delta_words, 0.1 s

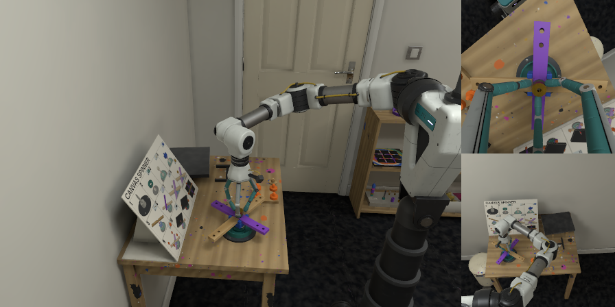R 29 806 987, 0 100 0, -93 0 -37, 31, tips 0 -22 199, 19 11 199, -19 11 200. Base. Camera 900, 0 50 87, 100 0 0

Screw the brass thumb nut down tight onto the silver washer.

R right 0 cw 1 close 7t500504500i499499500m504498500 B500500500
